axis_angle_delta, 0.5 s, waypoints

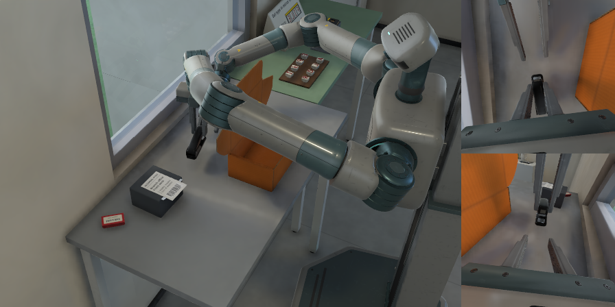R 663 -150 43, -4 86 -50, 100 4 0, 50. L 662 -67 95, 0 1 -100, -100 -3 0, 26. Base. Camera 146 1255 1236, 22 -72 -66, -95 -30 0

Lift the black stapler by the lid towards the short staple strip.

right position: 0.0 0.0 0.0
left position: 0.1 -2.1 -4.4; rotation: 0.08 -0.36 0.93 1.2; gripper: 0.1
base: 0.0 0.0 0.0
